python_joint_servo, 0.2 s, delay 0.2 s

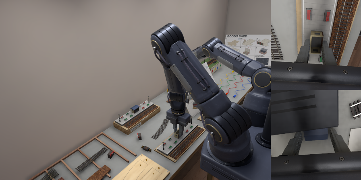R joints 9 72 -46 45 28 63 56, 607 -449 16, 0 0 -100, -100 1 0, 58. L joints -16 44 2 127 -53 26 -18, 332 95 45, 0 0 -100, -100 -4 0, 23. Torso joints 484. Base. Camera -145 753 720, 68 -57 -46, -68 -73 -10
right.servo_j([0.163, 1.250, -0.803, 0.787, 0.484, 1.102, 0.973])
right.gripper.move(0.058)
left.servo_j([-0.287, 0.765, 0.034, 2.212, -0.932, 0.447, -0.311])
left.gripper.move(0.023)
torso.move(0.484)
base.move(0.000, 0.000, 0.000)

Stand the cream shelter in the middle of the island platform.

right.servo_j([0.162, 1.249, -0.803, 0.789, 0.484, 1.102, 0.973])
right.gripper.move(0.044)
left.servo_j([-0.291, 0.767, 0.028, 2.213, -0.933, 0.443, -0.301])
left.gripper.move(0.038)
